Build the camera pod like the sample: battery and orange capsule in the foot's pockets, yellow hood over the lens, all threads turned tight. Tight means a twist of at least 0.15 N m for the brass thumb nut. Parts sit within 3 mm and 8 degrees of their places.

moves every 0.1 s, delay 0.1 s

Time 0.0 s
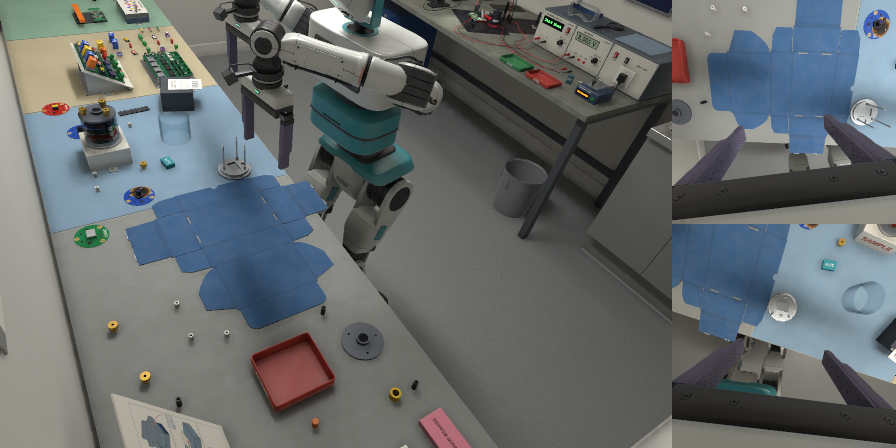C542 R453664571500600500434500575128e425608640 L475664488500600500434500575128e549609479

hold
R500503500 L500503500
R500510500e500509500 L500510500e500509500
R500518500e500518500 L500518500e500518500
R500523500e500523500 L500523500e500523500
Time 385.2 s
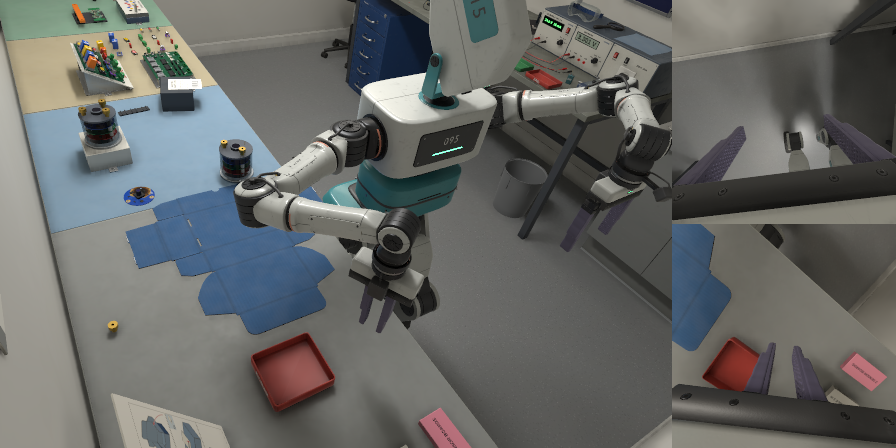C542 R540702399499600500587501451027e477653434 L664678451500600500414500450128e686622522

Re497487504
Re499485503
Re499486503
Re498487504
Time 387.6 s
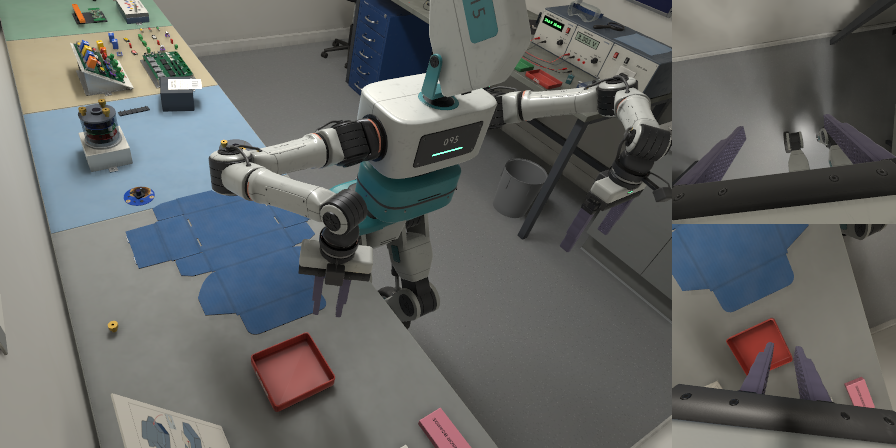C542 R512696400500600500600500502033e460653451 L664678451500600500414500449128e686622522

R467500503500482500500
R473501502501485500500
R479501502501489501500
R481501502500490501500
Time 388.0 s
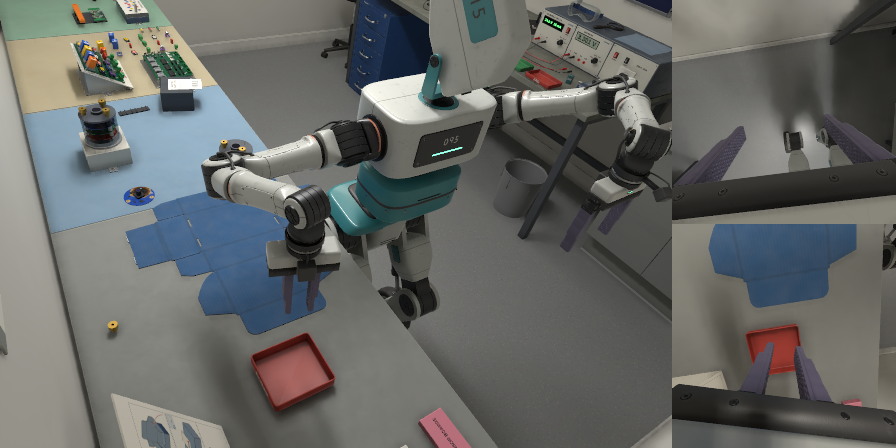C542 R499696401500600500597500526033e457660455 L664678451500600500414500449128e686622522

R479501502500489501500e494503511 Le500501500
R473501503500486501500e492500514
R465502504500482501500e491500518 Le500500500
R464501503500482500500e491501518
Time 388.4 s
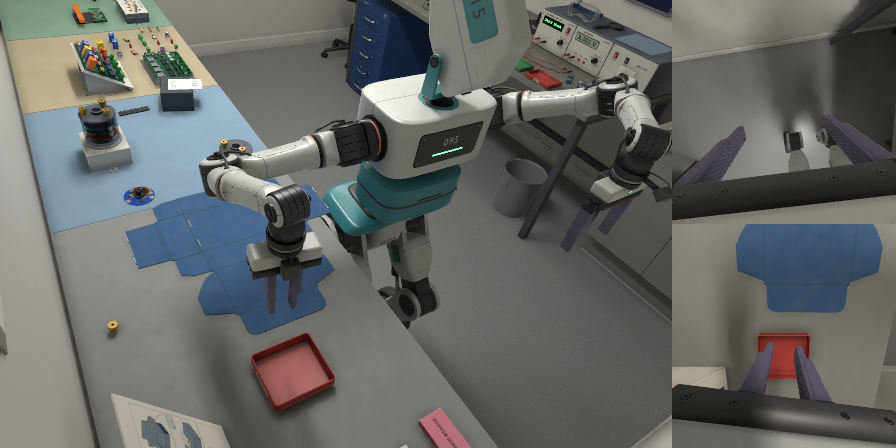C542 R489696402500600500590500544033e454661461 L664678451500600500414500450128e686622522

R466502503500482500500e493502516
R466503503500482500500
R466504503500482501500
R466504504500481501500e495499513
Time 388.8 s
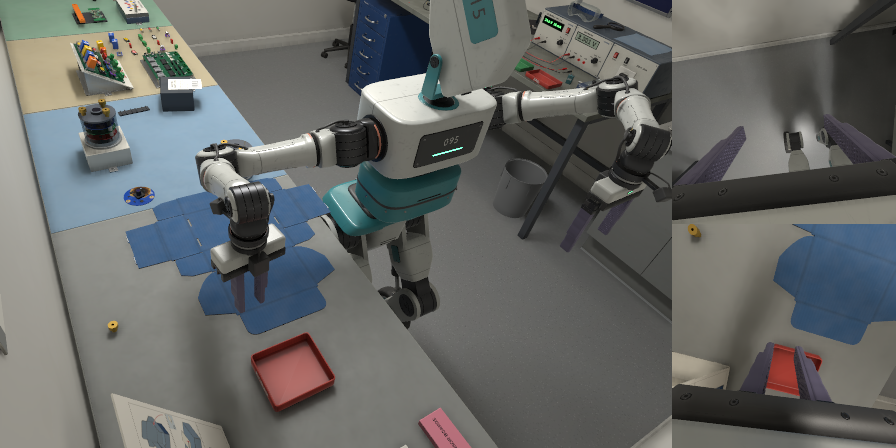C542 R473697403500600500574500567033e451662468 L664678451500600500414500449128e686622522

R466504504500481500500e494494516
R466505503500482500500e495492514
R467505503499482501500e496491512
R466505503499482501500e497489512 Le500498500
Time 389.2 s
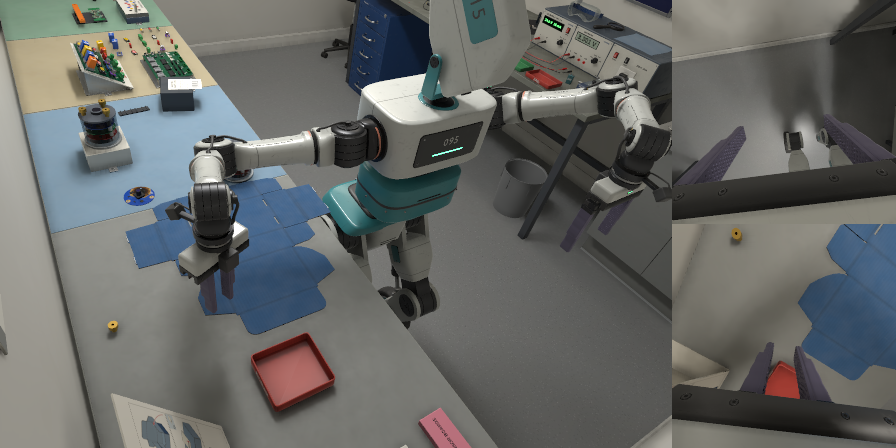C542 R458699404500600500553500585033e449659474 L664678451500600500414500449128e686622522

R466506503500482501500e498486511 Le499500500
R467507503500482500500e499486508
R467506503500482500500e500489507
R466507504500481501500
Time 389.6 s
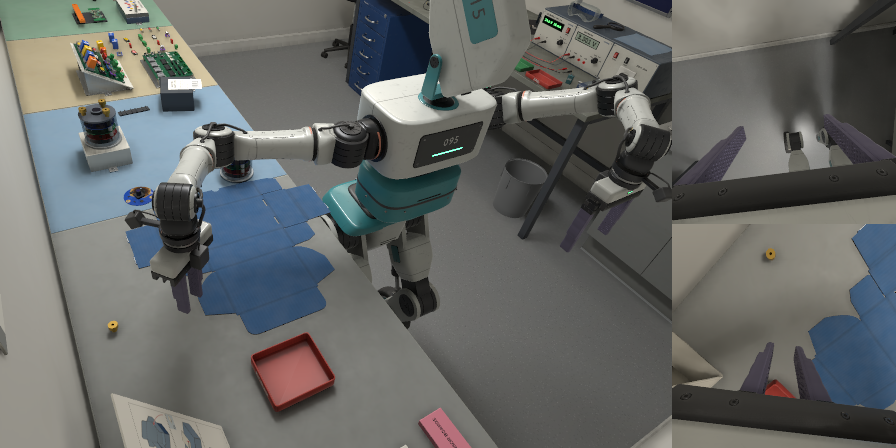C542 R443702404500600500528500596033e448653477 L664679451500600500414500449128e686623522

R467508503500481501500
R467509503499482500500
R467510503500482500500
R467511503500482501500
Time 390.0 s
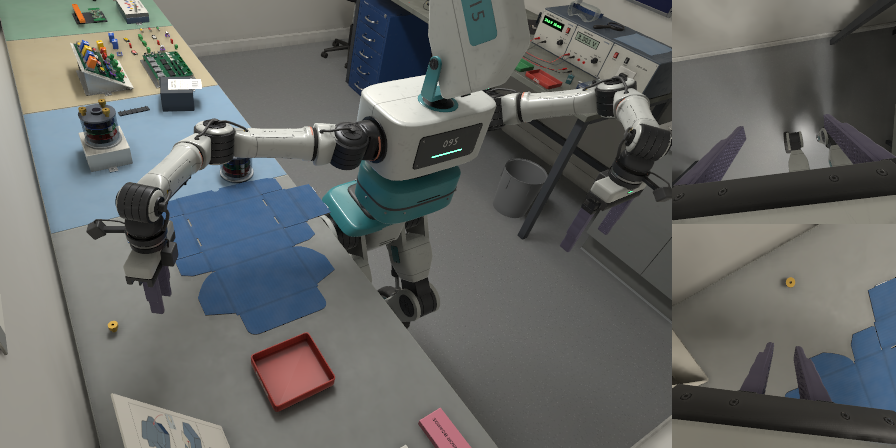C542 R428706405501600499500501600033e448653476 L664678451500600500414500450128e686623522

R469512503500482501500
R469513503500482501500
R469517503500483501500
R468523503500488501500
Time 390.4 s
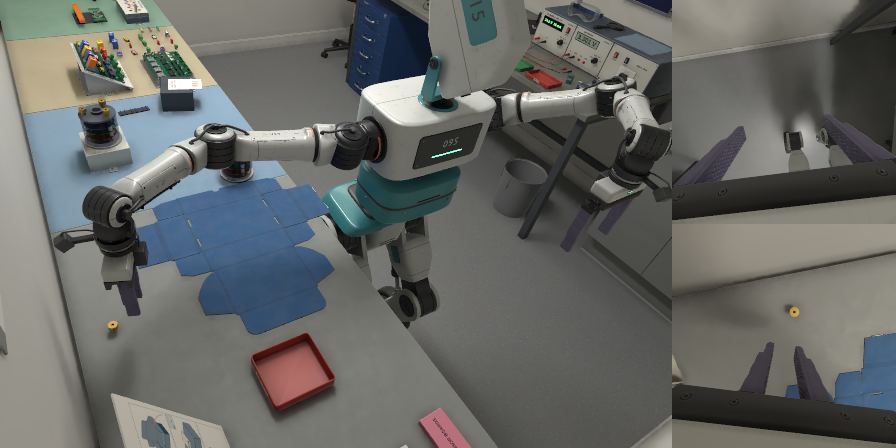C542 R414712406501600500473500596033e450654471 L664678451500600500414500449128e686623522

R472525503500494501500
R482522501
R492515500
R498507500
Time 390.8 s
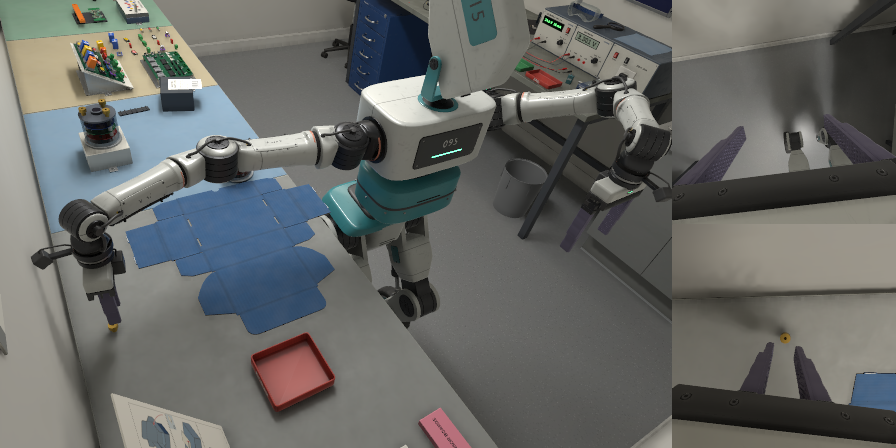C542 R404722407500600500465500594033e452656464 L664678451500600500414500449128e686623522

hold
hold
hold
R500504499
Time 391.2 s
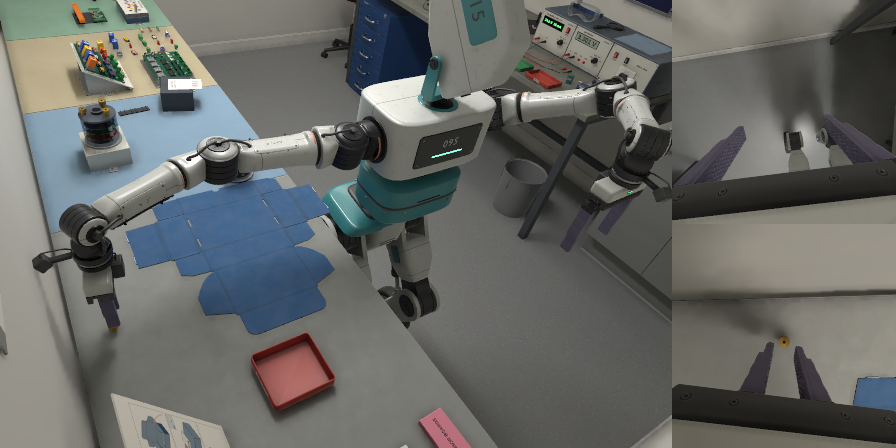C542 R404723407500600500465500594033e452656465 L664678451500600500414500449128e686623522

R500509500
R500514500
R500515500
R500513499
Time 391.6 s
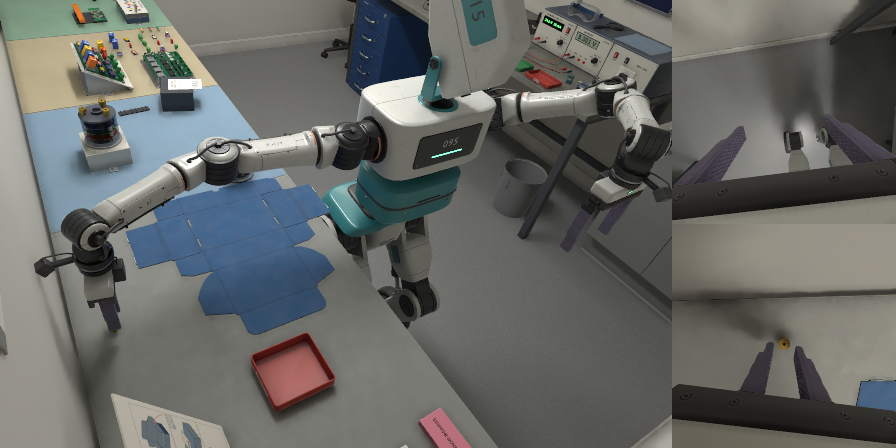C542 R404727407500600500465500594033e452657465 L664678451500600500414500449128e686623522

R500509499
R500505500
hold
hold
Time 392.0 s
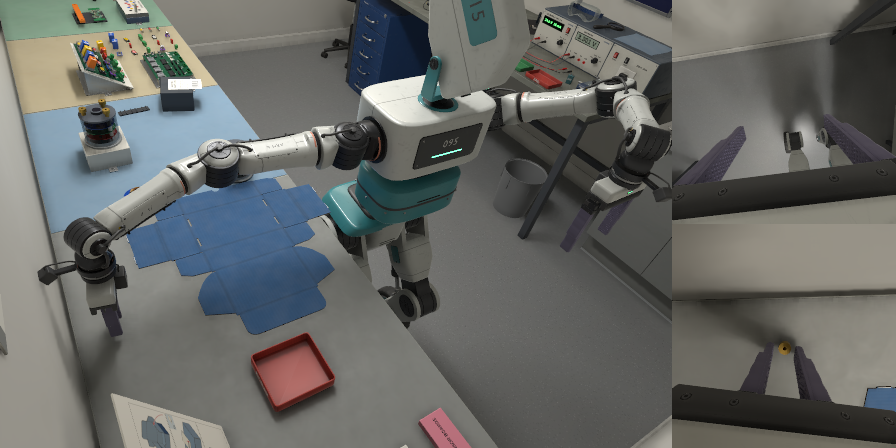C542 R404731407500600500465500594033e452657464 L664678451500600500414500449128e686623522

R500499500500500500466
R500500500
hold
hold
hold
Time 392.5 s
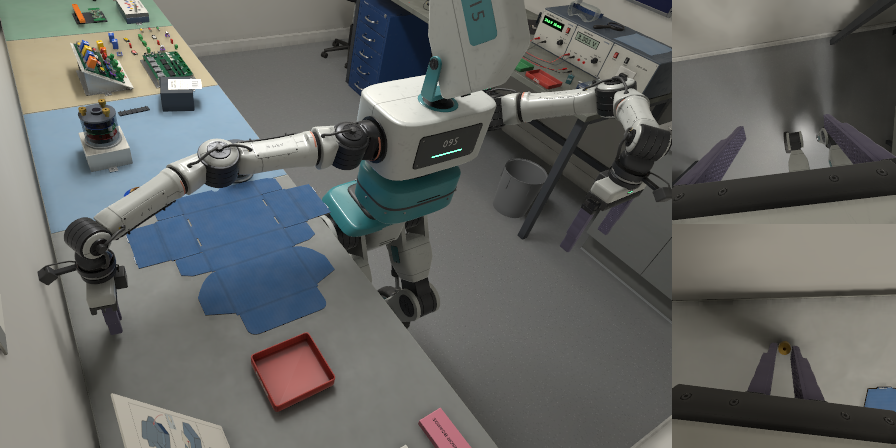C542 R404731407500600500465500594018e452657464 L664678451500600500414500449128e686623522

hold
hold
hold
R500493500
R501484500500499500500
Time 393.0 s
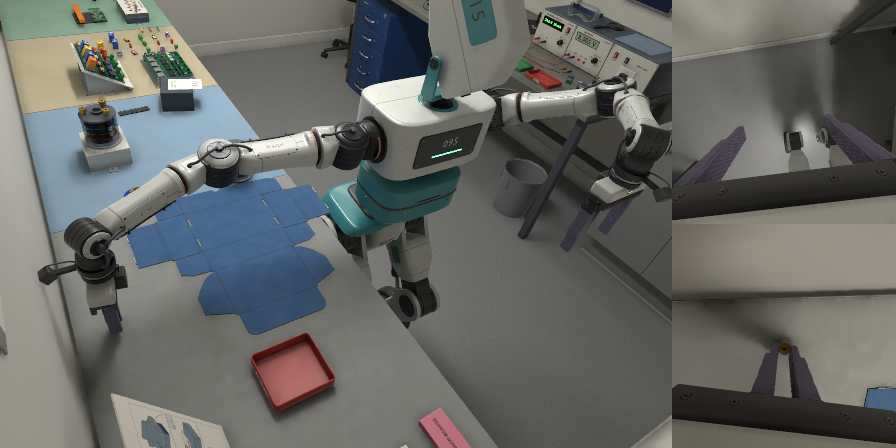C542 R404730407500600500465500594017e452657464 L664678451500600500414500449128e686623522

R504472501500494500500
R509463501500489500500
R518462501500485500500
R528466502500483499500
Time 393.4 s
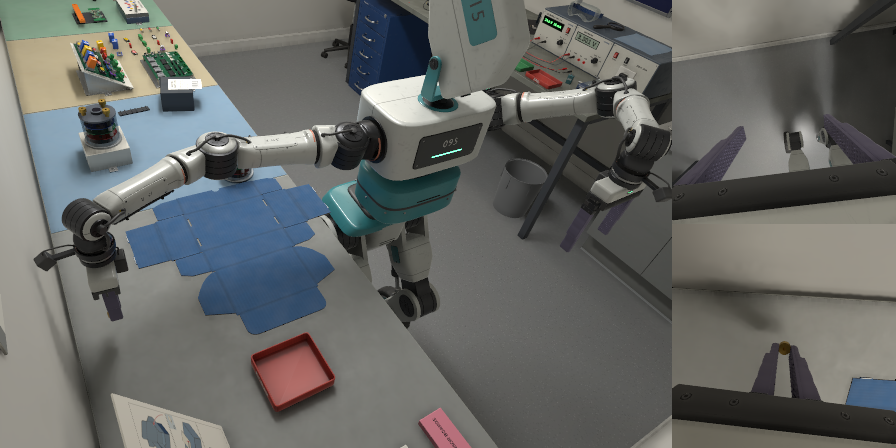C542 R408715407499600500452500588017e450653470 L664678451500600500414500449128e686623522

R535471503500483499500e494495524
R539475503500483499500
R542479503500482499500
R544483503501482499500
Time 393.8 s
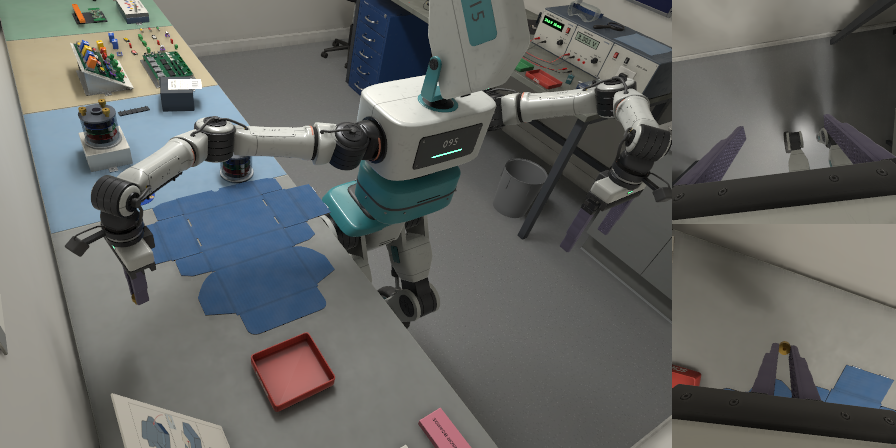C542 R424703409499600499430500572017e448651480 L664678451500600500414500449128e686623522

R545486503501482499500
R546487503500483499500e500489512
R546489504500483499500e501484511
R547490504501482498500e501490506
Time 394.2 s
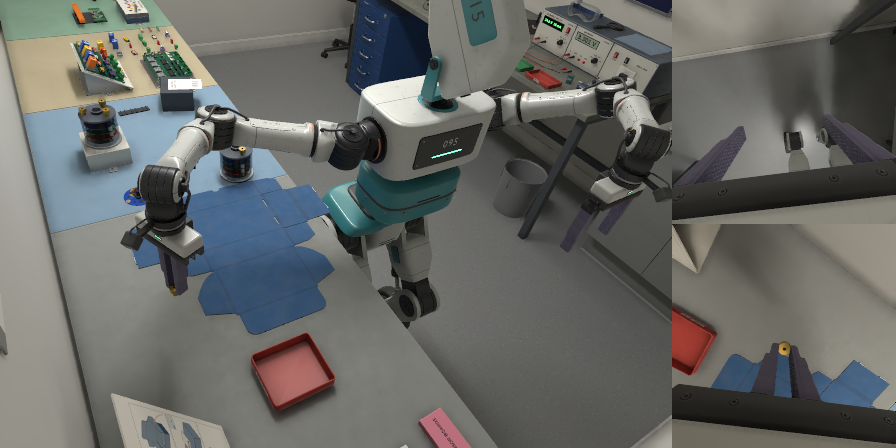C542 R444697411499600499414499551017e447646485 L664678451500600500414500449128e686623522

R547492502500482498500e501494500
R547493502500482499500e502491500
R547493504501483499500e502492497
R547494504501483499500
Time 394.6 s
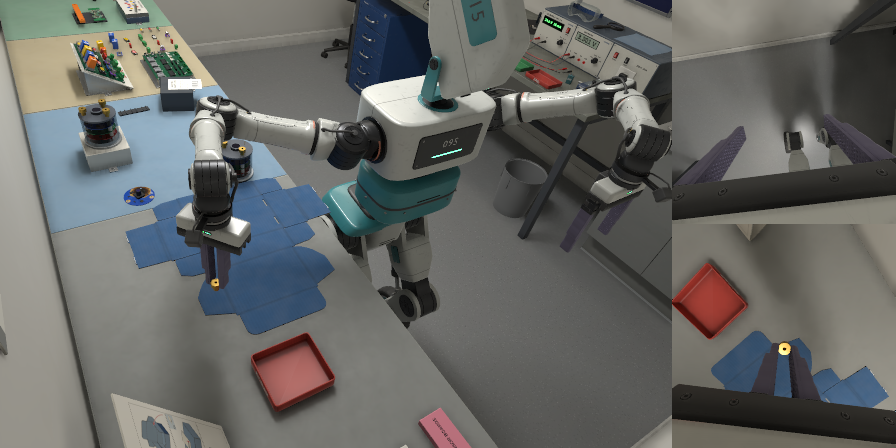C542 R464694414499600500403499526017e448643485 L664678451500600500414500449128e686623522

R547495503500482499500
R547496503500482499500e500511484
R546497503500483499500e501513479
R546497503501483499500
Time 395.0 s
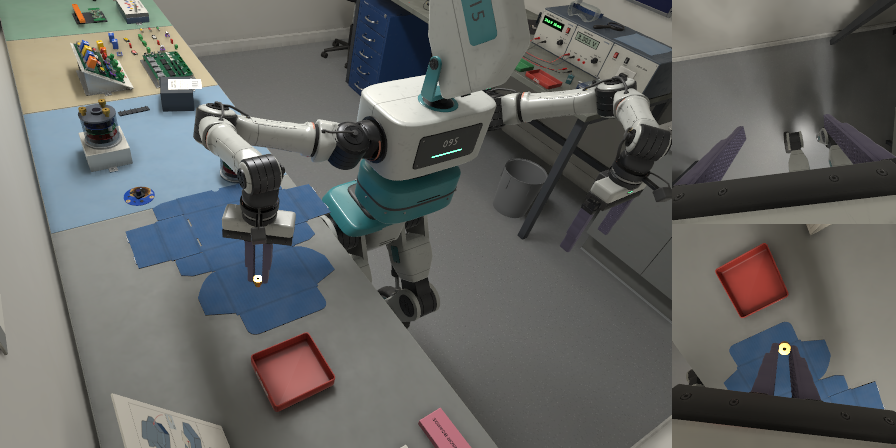C542 R485692416500600499400500499017e449646478 L664678451500600500414500449128e686623522

R546498503501483499500
R547499503500483499500
R547500503500483499500
R545501503501483499500
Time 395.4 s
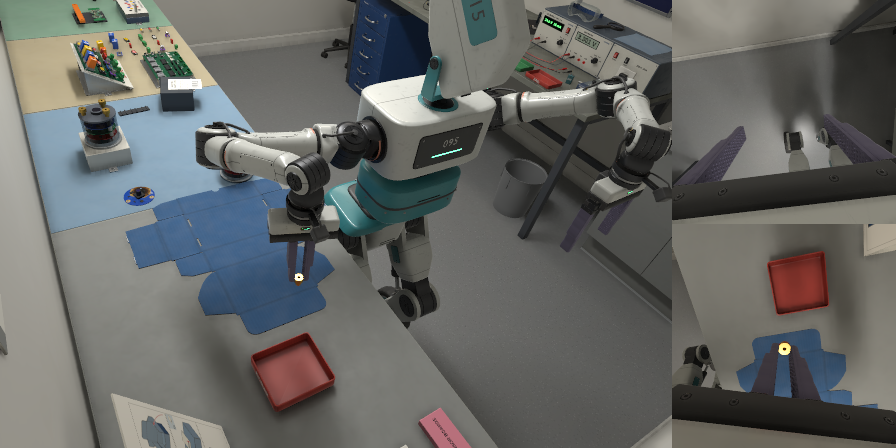C542 R505691418500600500404500473017e453652464 L664678451500600500414500449128e686623522

R538502503501485500500
R531503502500488500500
R527502502500490499500e514510477
R531504502500492499500e516504477 Le500499500
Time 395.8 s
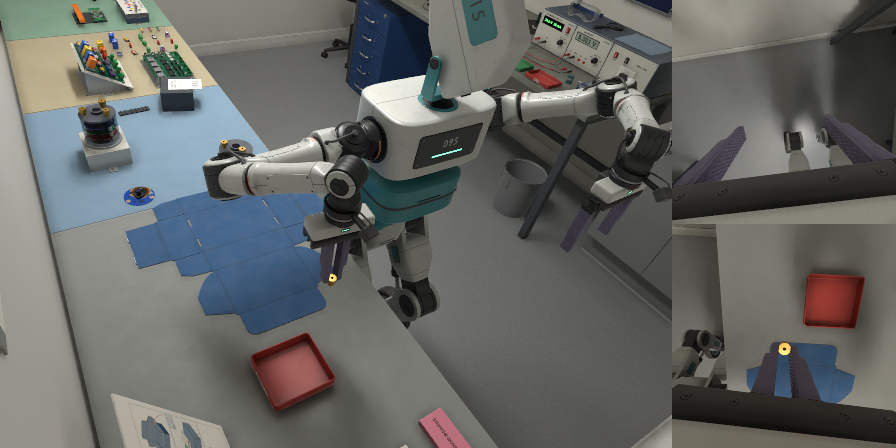C542 R520692420500600500411500455017e460658450 L664678451500600500414500450128e686623522

R539507503500494499500e521503472
R537509502e520503474
R523511502500499500500e512503485
R510509501e504502494
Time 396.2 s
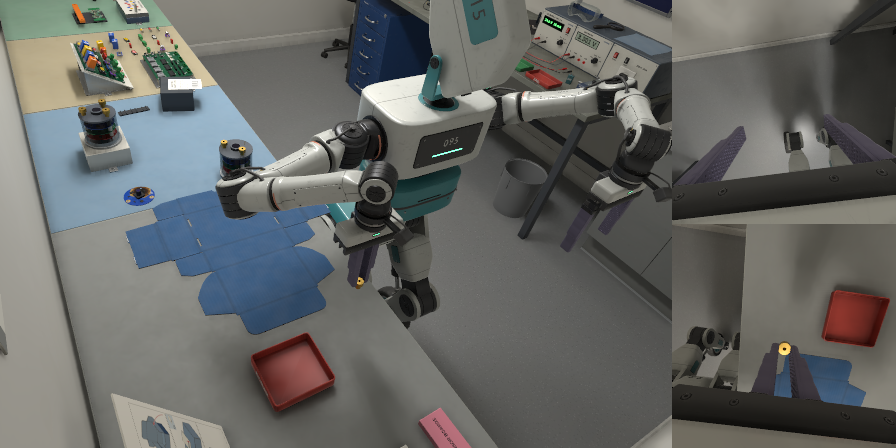C542 R534696421500600500414500450017e468660441 L664679451500600500414500449128e686622522

Re501500499
hold
hold
hold
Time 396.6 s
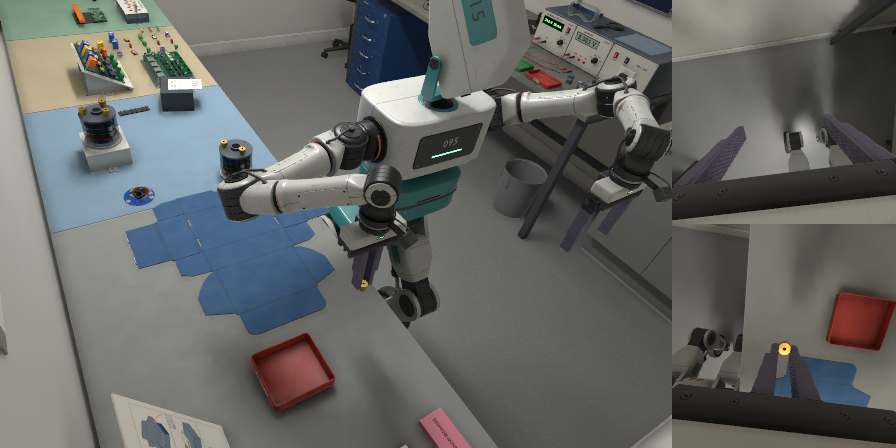C542 R535697421501600500413501450017e468660441 L664678451500600500414500449128e686623522

R500500500
B499500500
B496500500
B490500500
B483500500
B476500500
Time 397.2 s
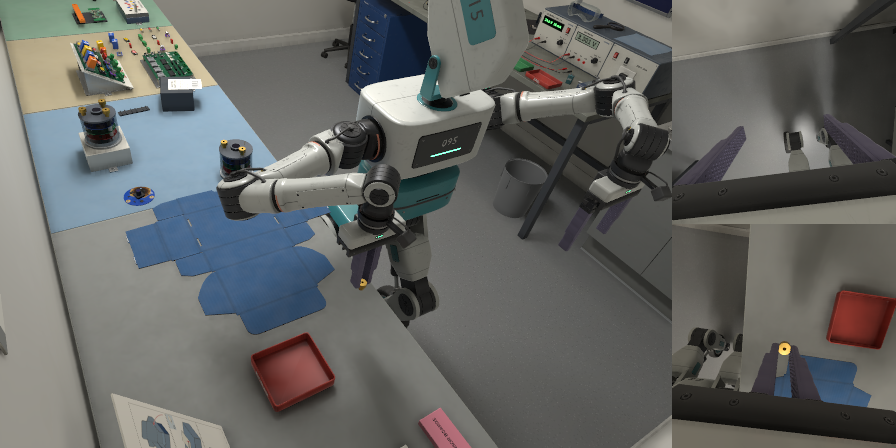C542 R533697424500600500413501450017e466660445 L663679453500600500414500449128e684623525

B469500500
B463500501
B457500501
B452500500
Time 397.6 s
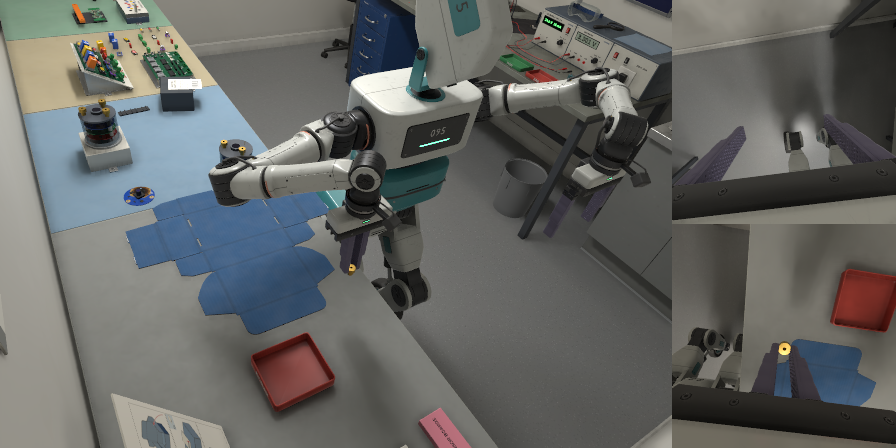C542 R526697436501600500414501450017e459660458 L656679466500600500414500449128e676623539

B448500500
B444500501
B439500501
B436500501
